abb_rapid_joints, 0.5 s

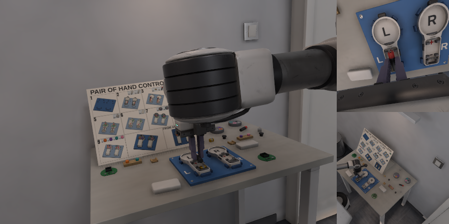R joints -98 90 97 124 93 84 -27, 559 230 58, 0 -1 -100, 1 -100 1, 13. Torso joints 593. Base. Camera -54 492 361, 93 -28 -23, -31 -95 -9
MoveAbsJ [-98.0,89.9,97.0,124.4,93.2,84.2,-27.3], vmax, fine, tool0;
g_MoveTo 12.6;
Set_torso [593.5];
Set_base [0.0,0.0,0.0];

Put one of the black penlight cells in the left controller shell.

MoveAbsJ [-97.4,88.6,100.2,123.7,96.3,82.7,-27.5], vmax, fine, tool0;
g_MoveTo 0.0;
Set_base [-0.1,-0.1,0.0];
